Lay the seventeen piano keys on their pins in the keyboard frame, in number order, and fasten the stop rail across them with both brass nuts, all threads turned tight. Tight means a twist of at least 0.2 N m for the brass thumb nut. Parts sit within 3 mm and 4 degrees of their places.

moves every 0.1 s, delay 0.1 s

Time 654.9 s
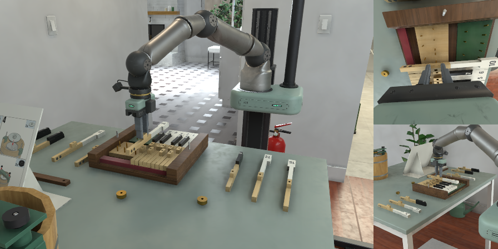C520 R461590483500600499536501593025e513506553

hold
R500501500
R500503501501500499500
R501505501
R501505500
R500505500
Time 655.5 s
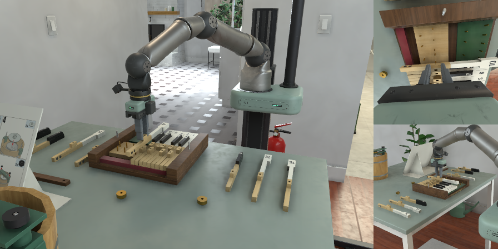C520 R461592483501600500536499593025e513507552

R499505500
R500505500
R500505500
R500506500
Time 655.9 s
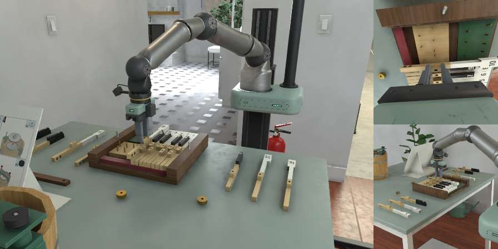C520 R461594483501600500536500593025e512508552

R500506500
R500505500
R500505500
R500505500
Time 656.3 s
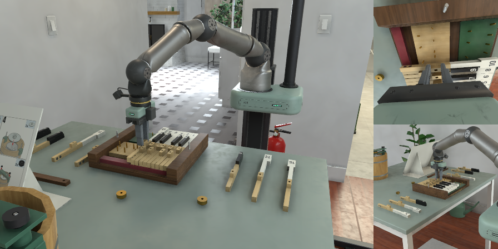C520 R461597483501600500536499593025e512509551

R501504500
hold
hold
R500500500500500500513
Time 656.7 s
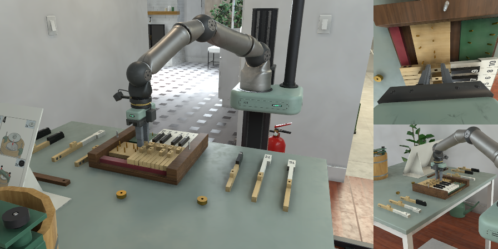C520 R461598483500600500536500593025e512510551

hold
hold
hold
hold
R500495500
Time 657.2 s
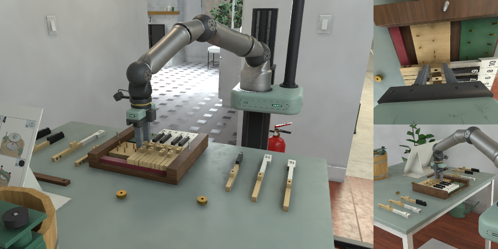C520 R461598483500600500536500593038e512509551

R501487500
R508481493
R518481483
R527487475
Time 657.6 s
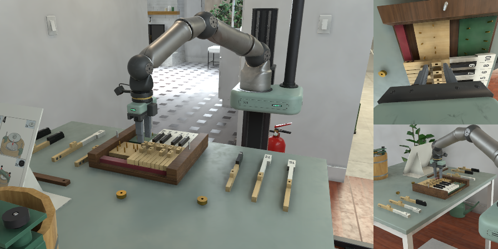C520 R465591479500600500536500593038e515506550

R532494471
R535499469
R535500468
R534500468
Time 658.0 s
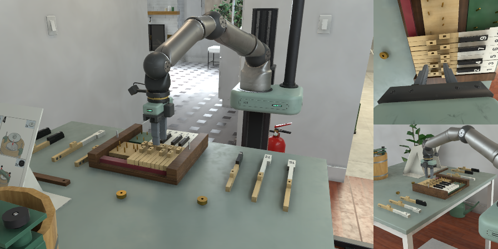C520 R478590468500600500536500593038e520507545

R535501468
R535500468
R535500468
R530500472
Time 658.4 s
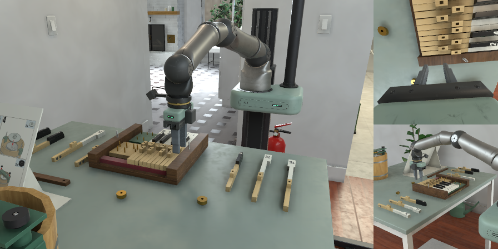C520 R494589453500600500536500593038e529513535

R525501478
R515500486
R506500494
hold
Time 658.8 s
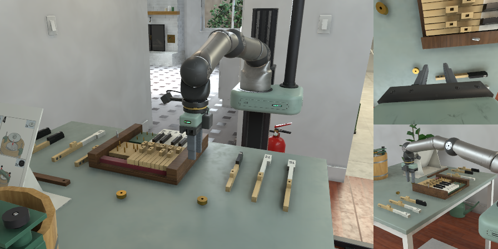C520 R503590445500600500536500593038e536521528

hold
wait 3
R499500500
hold
hold
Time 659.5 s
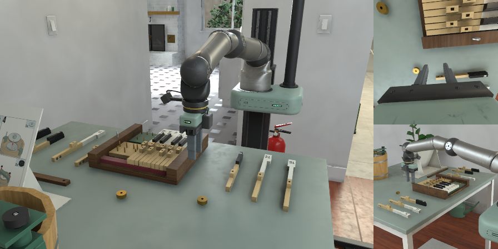C520 R503589445500600500536500593038e536522528

hold
B500498500
B500493500
B500487500
B499480500
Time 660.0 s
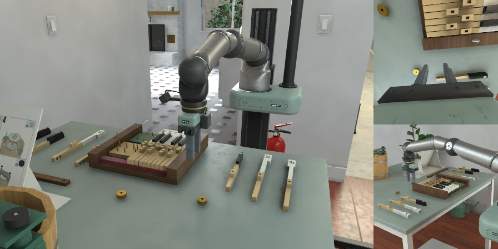C520 R501589445500600500536500593038e535522529

B499473500
R499500501 B500467500
B500462500
B499457500
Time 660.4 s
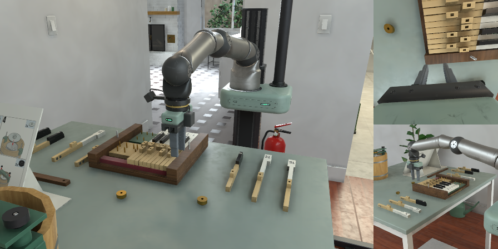C520 R487590451500600500536500593038e520522534

B499452500
B500448499
B499443499
B499439500
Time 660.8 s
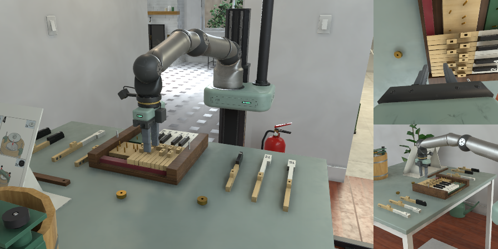C520 R465590460500600500536500593038e498522543

B499436500
B499434500
B500432500
B499430500
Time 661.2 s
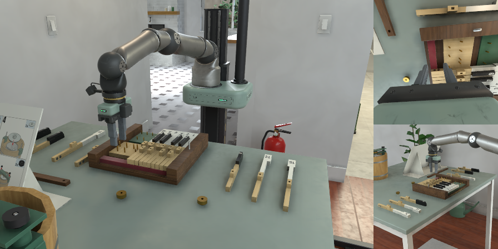C520 R437590470500600500536500593038e471522554

B498429500
B499430499
B500430499
B499431500
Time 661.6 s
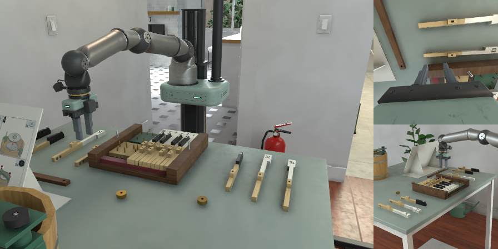C520 R411590481500600500536500593038e448522563

B499432500
B500434500
B499437500
B499441500
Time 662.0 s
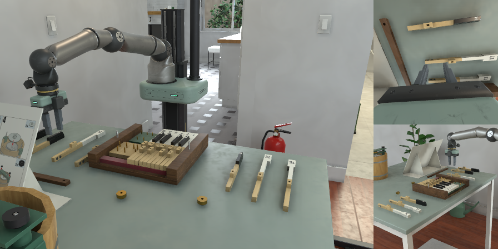C520 R383590492500600500536500593038e420522574

B500445500
B499449499
B499453499
B500458500
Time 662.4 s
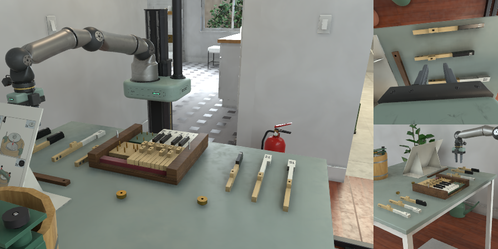C520 R360589501500600500537500593038e396522583

B500464500
B500470500
B499476500
B499482500
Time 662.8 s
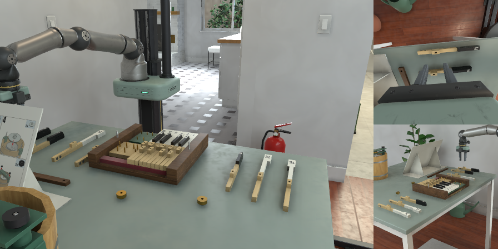C520 R346590506500600500537500593038e381522589

B500488500
hold
hold
hold
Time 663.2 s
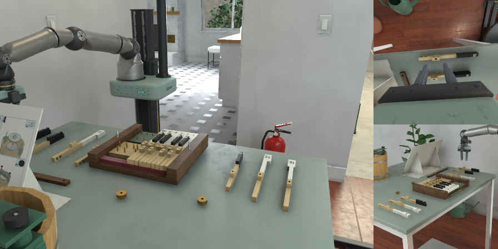C520 R342590508500600500537500593038e375522591

hold
hold
hold
R498514501
R497528501
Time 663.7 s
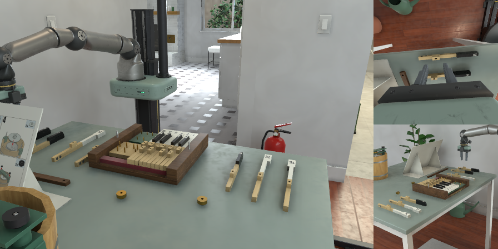C520 R342590508500600500537500593038e376522591

R497534501
R498530501
R499523501500499500500
R499515500
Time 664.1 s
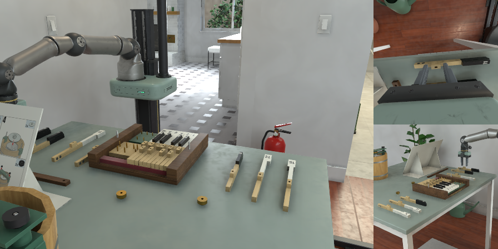C520 R341604508500600500536500593038e375528591

R500508500
R500504500
hold
R500501500
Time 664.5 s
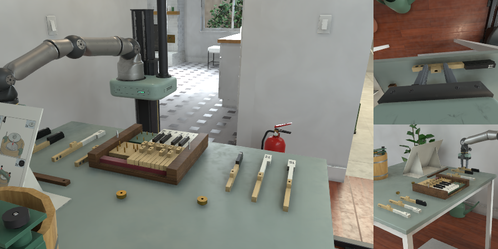C520 R341607509500600500536500593038e374530590

R500500499500500500475
hold
hold
hold
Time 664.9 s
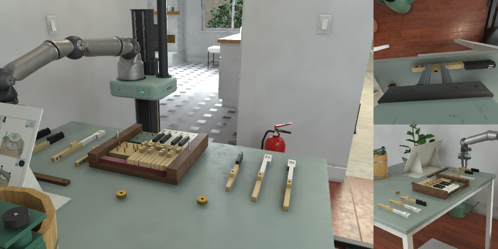C520 R341607508500600500536500593025e374531590

R500499500
R500495500
R500488501
R500478501
R499470501
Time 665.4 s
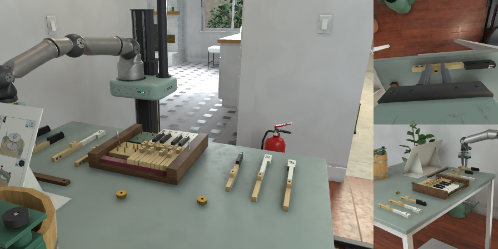C520 R340604509500600500536500593025e374529590

R497466506
R494465513
R489470522
R485479528
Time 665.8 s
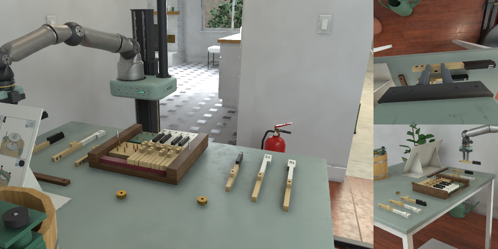C520 R338589513500600500536500593025e373517594

R485488529
R488495525
R493499514
R498499504
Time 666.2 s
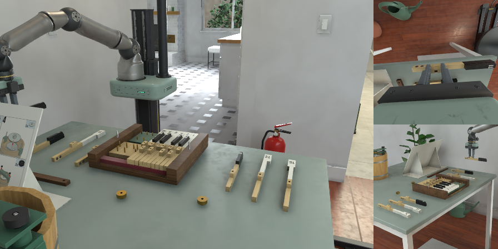C520 R332584524500600500536500593025e368502603

hold
hold
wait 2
R500500499
hold
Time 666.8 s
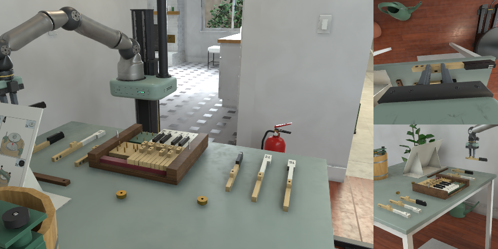C520 R332584524500600500536500593025e368502604

hold
R501500500
hold
hold
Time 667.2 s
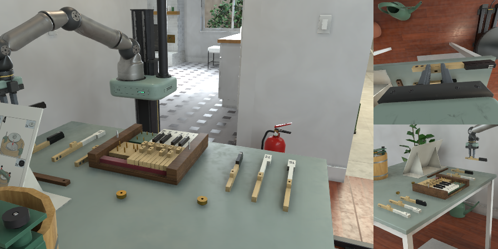C520 R333584524500600500536500593025e368502603

B500502500
B501508500
B501516500
B500524500
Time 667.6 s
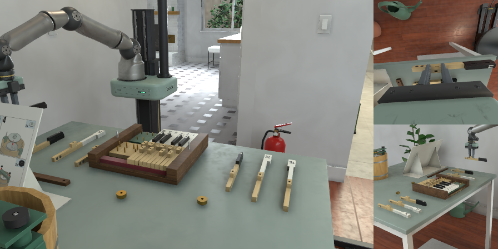C520 R334584523501600500536500593025e369502603

B500531500
B500538500
R500500500 B500544500
B501550499
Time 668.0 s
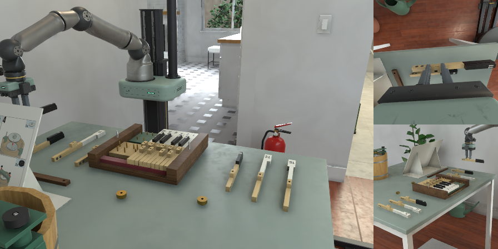C520 R349584518500600500536500593025e382502598

B501556499
B500560500
B500563500
B501566500
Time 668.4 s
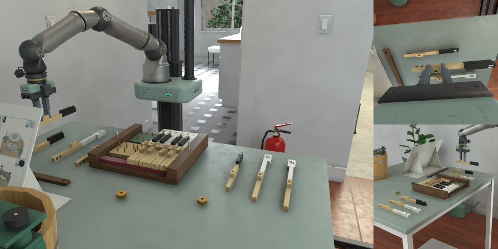C520 R372584509500600500536500593025e405502589

B501568500
B500569500
B501569499
B501568499
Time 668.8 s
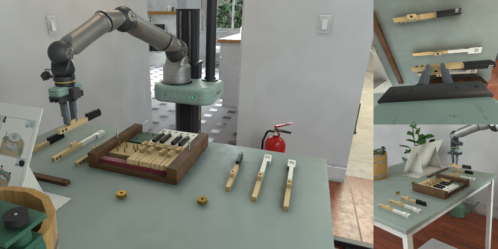C520 R401584498500600500536500593025e433502578

B500565500
B500563500
B500559500
B501554500
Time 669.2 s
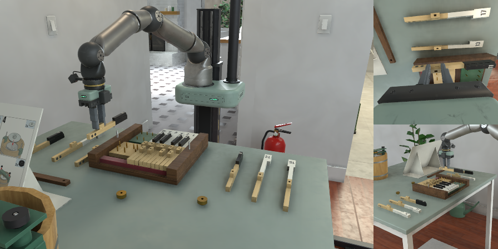C520 R428585487500600500536500593025e461502567

B501549499
B500543499
B500537500
B500529500
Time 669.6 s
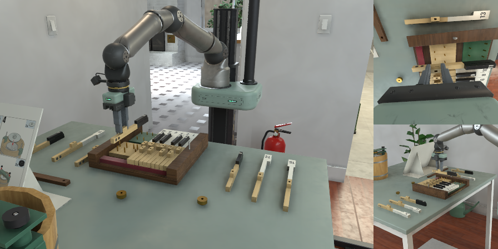C520 R447584479500600500536500593025e481502559

B500522500
B500514500
B500506500
hold
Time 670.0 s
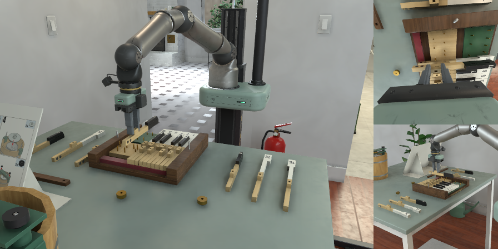C520 R455584476500600500536500593025e491502556

hold
hold
hold
R499505499
R499511499
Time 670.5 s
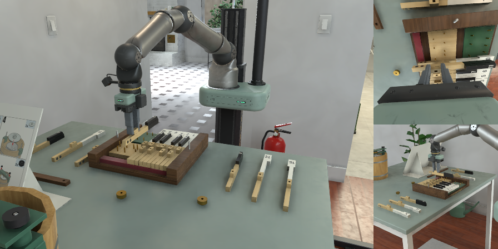C520 R455584476500600500536500593025e491502556

R499514499
R500512499
R500507500
hold
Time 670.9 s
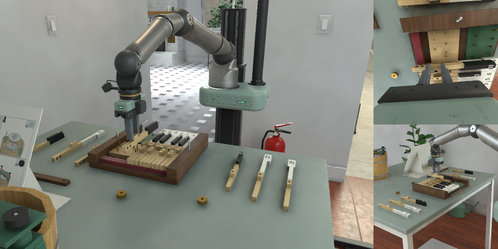C520 R455590476500600500536500593025e490505554

R500500500
hold
hold
R500502501
R499505501500499500500
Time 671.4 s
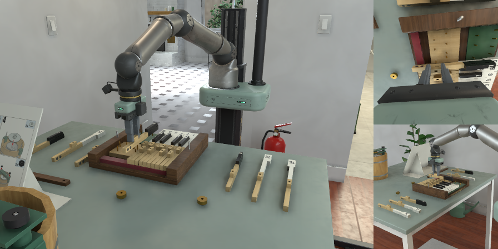C520 R455590476500600500536500593025e490505554

R499505500
R500505500
R500505500
R500506500
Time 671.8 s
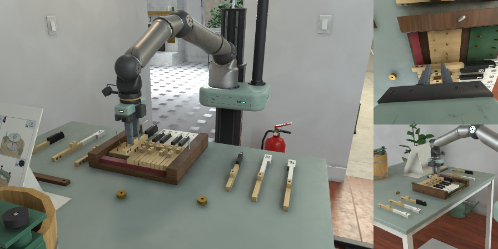C520 R454593476500600500535500594025e490506554

R500505500
R500505500
R500505500
R500506500
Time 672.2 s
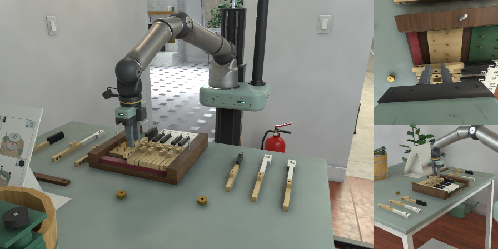C520 R454595476500600500535500594025e490507554

R500506500
R500506500
R500505500
R500505500
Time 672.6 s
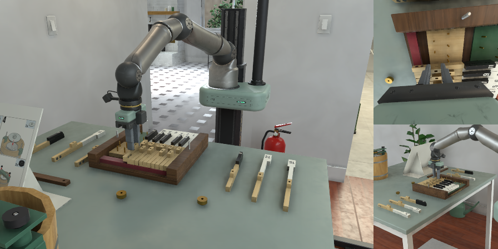C520 R454598476500600500535500593025e489509553

R500504500
R500501500
hold
hold
R500501500500500500513
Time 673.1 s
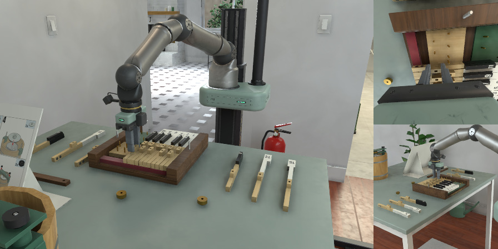C520 R454599476500600500536500593025e489509553

hold
hold
hold
R500497500
R500489500
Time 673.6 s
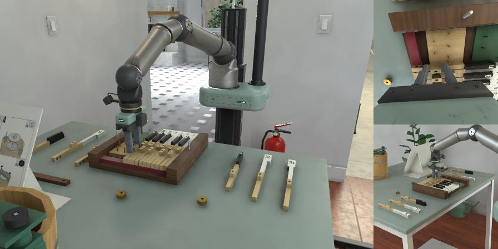C520 R454599476500600500536500593038e489509553

R504482499
R516479495
R530481490
R541489486
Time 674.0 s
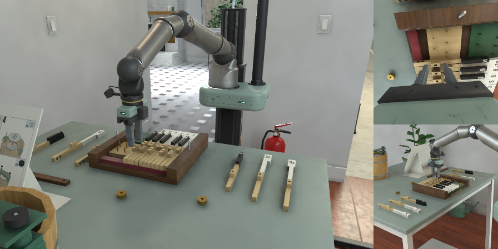C520 R457592475500600500536500593038e491505554

R547497484
R551501484
R551500484
R550499483
